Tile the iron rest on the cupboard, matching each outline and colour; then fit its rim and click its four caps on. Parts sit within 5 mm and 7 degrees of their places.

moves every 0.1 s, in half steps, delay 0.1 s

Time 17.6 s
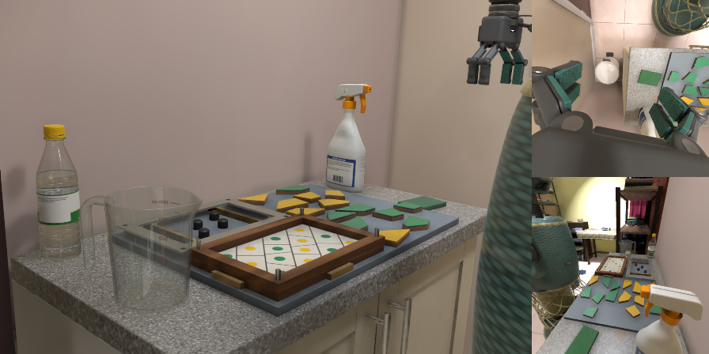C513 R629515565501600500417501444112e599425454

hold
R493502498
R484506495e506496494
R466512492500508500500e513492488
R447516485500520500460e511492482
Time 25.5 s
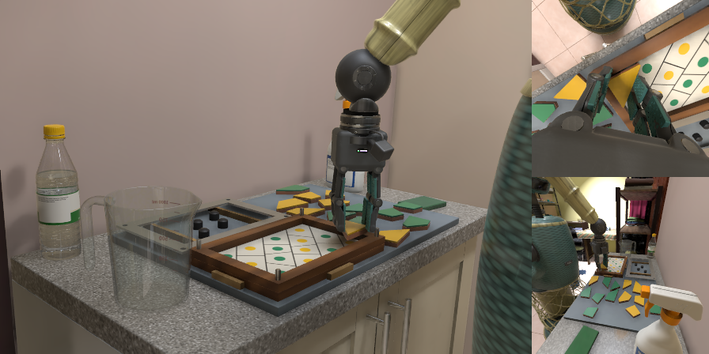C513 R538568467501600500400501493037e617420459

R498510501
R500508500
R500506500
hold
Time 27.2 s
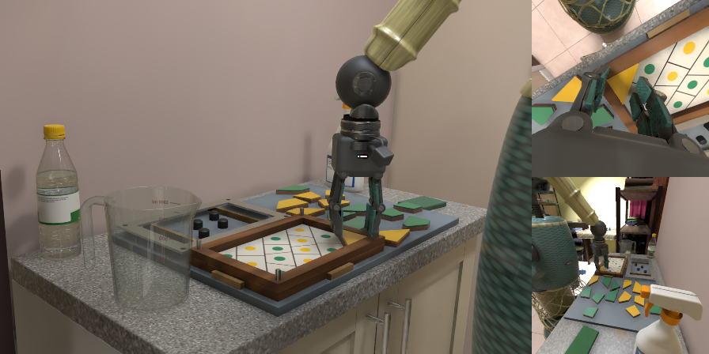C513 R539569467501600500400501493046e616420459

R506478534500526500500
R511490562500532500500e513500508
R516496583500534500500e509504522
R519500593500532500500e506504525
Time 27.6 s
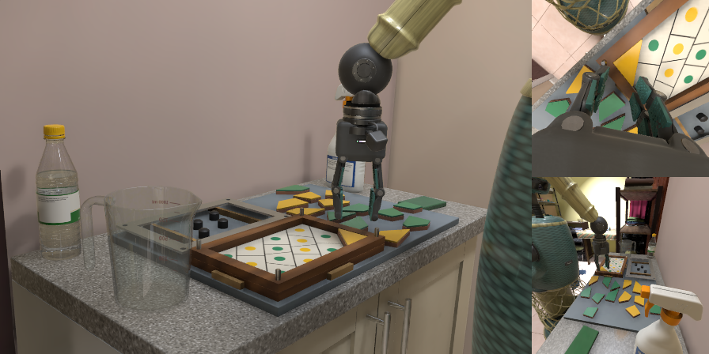C513 R541565477500600500401500513046e621419458

R518500595500532500500e501506523
R518500595502534499500e497508522
R520502595501532497500
R518502597502532499500
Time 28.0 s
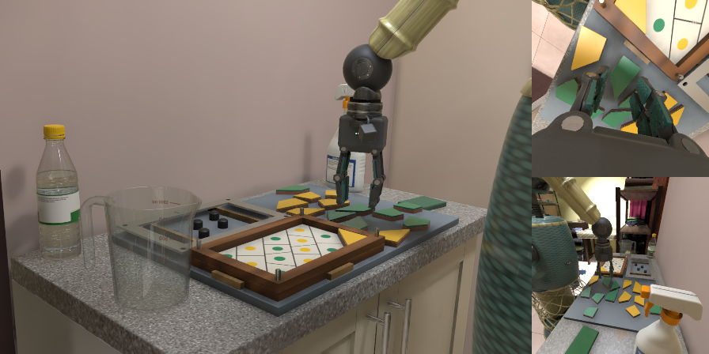C513 R545565498500600499407501537046e622420465

R518502595502532499500
R516506591502534499500
R516514583502532499500e481514527
R511524555502532499500e474514519
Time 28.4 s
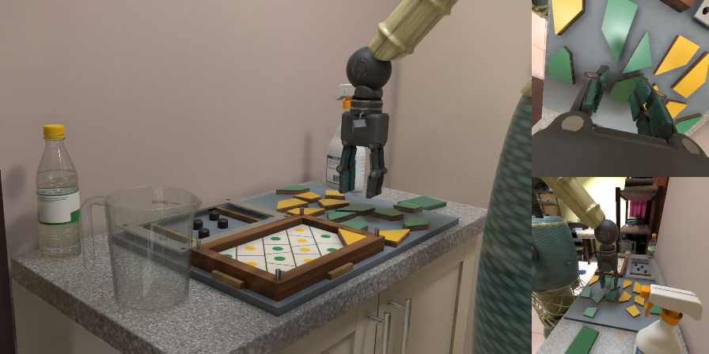C513 R549566518500600499419501558046e620423471

R505530523502528499500e466512505
R499522504502518499500e472506496
R498510501e487504498
Re496502499
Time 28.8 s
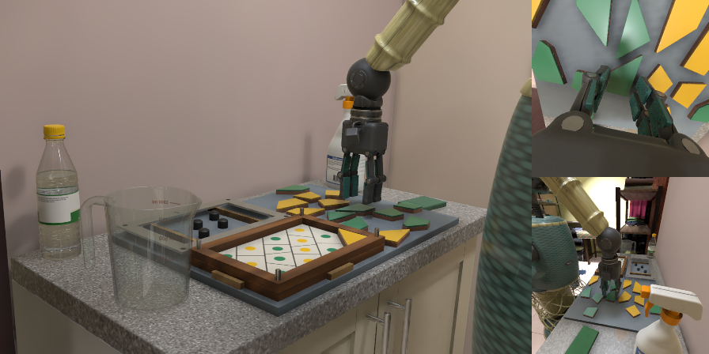C513 R550571523500600499430501571046e615425474

hold
hold
hold
R499512498
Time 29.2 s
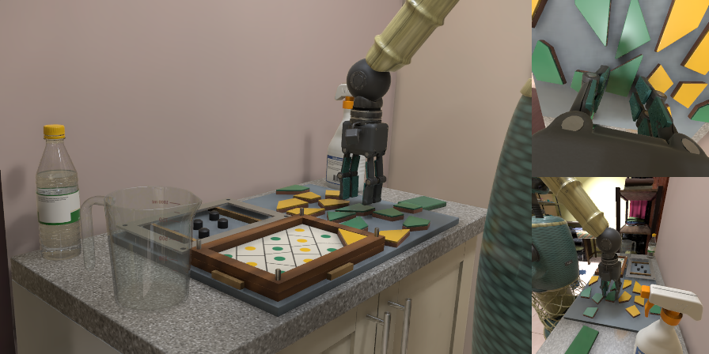C513 R550571524500600499430500571046e615425474

R499522498
R500522500
R500516500
hold
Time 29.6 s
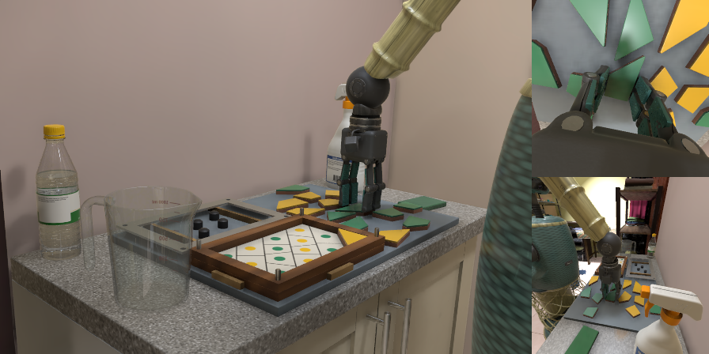C513 R550575524500600499430500571046e613426475

R500502500
hold
hold
R500500500500500500489
hold
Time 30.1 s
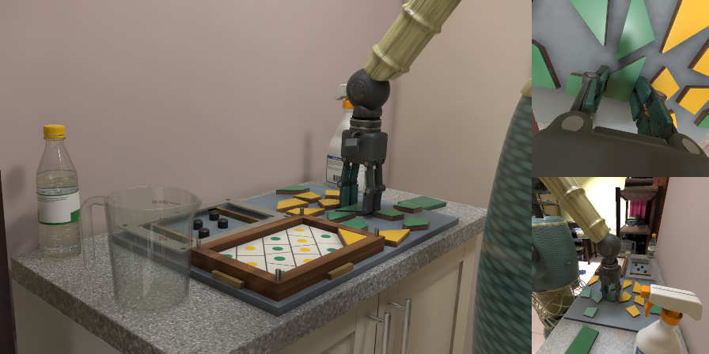C513 R550576524500600499430500571044e612427476

hold
hold
R499494498
R499484498
R498466494500492500490
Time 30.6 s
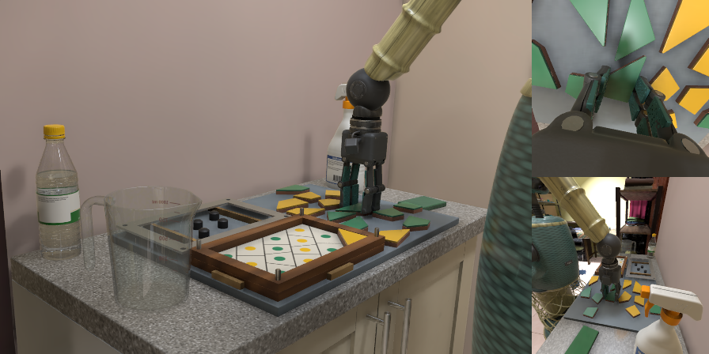C513 R550575524500600499430500571043e612427475

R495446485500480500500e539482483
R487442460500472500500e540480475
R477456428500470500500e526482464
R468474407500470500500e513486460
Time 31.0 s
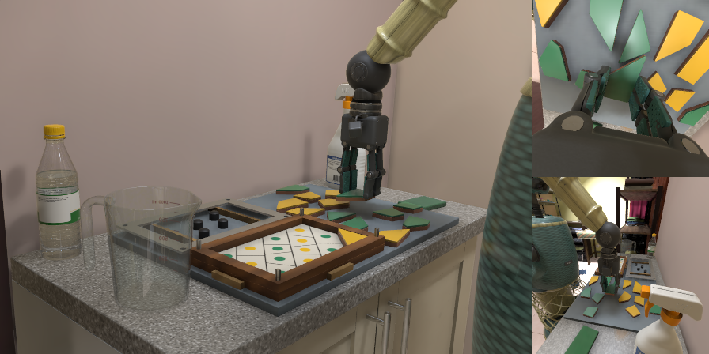C513 R549566519500600500421500562043e619423471

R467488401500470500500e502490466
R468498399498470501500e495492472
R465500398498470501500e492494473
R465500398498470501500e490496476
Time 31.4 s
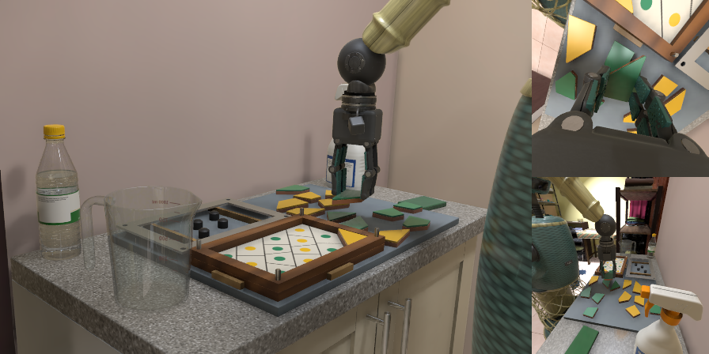C513 R542562498500600500409500542044e619420462

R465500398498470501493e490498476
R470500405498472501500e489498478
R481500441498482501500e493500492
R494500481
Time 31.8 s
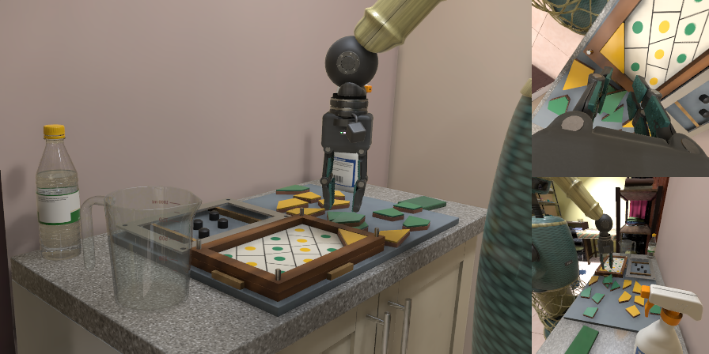C513 R535562477501600501402501521035e617419455

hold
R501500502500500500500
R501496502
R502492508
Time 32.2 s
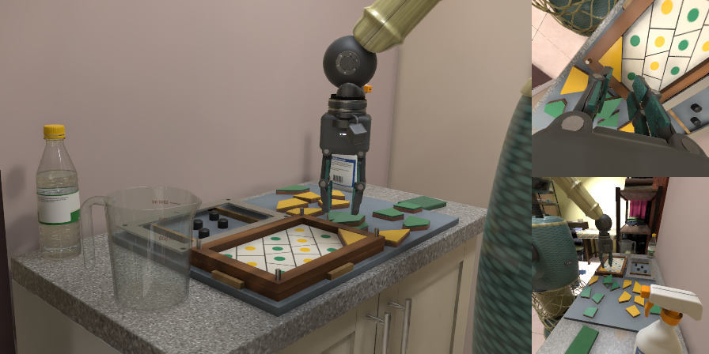C513 R534562474501600500402500518036e616419455

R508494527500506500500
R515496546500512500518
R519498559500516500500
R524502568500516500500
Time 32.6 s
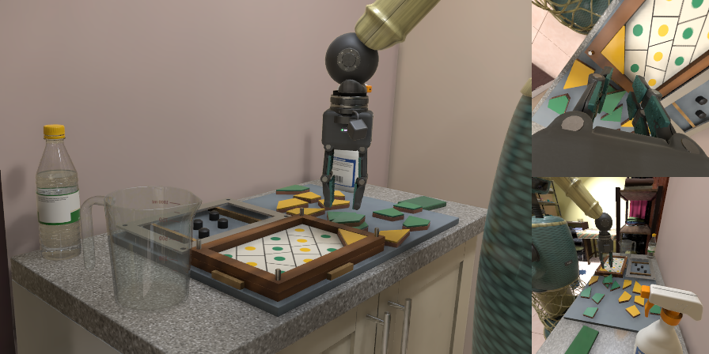C513 R536561480501600501403500522037e618419456

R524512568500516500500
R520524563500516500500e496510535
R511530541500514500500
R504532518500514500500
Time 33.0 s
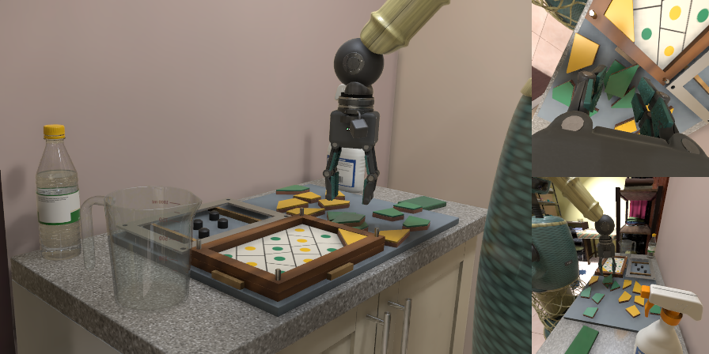C513 R541563494500600500406500534053e619420463

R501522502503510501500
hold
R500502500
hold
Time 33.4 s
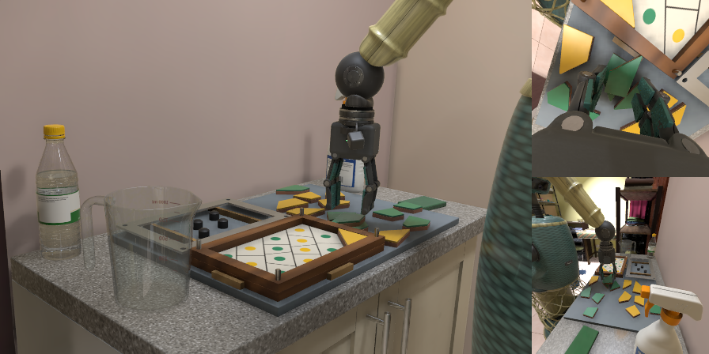C513 R541568496500600500409500540054e616422464

hold
hold
R502510499500502500500
R504520499
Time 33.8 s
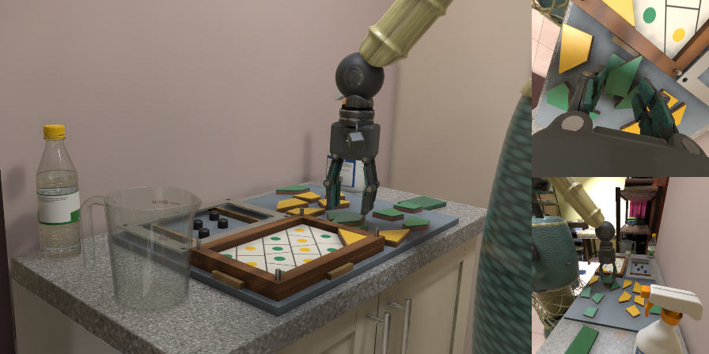C513 R541569497499600500409499541054e615422464

R502522499
R499516498
hold
R500502500
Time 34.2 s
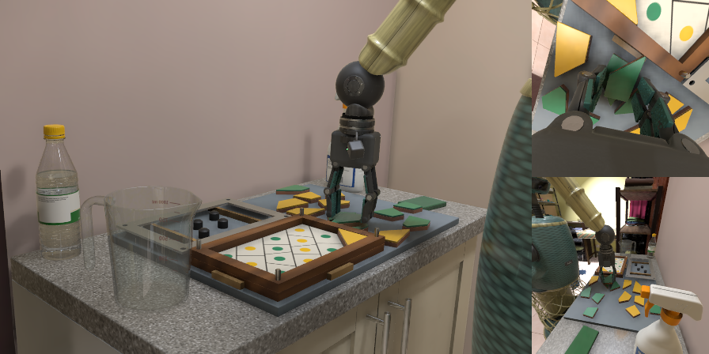C513 R542573496500600500409500541054e613423465

R500500500500500500482
hold
hold
hold
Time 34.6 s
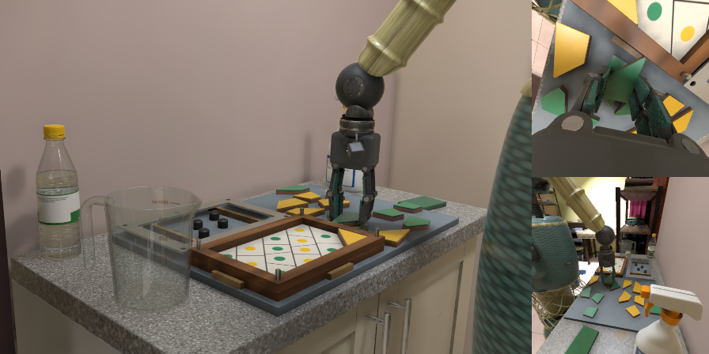C513 R542573496500600500409500541043e612423465

R500498500
R500490500
R499478498500500500490
R496462489500490500500
R492452473500480500500
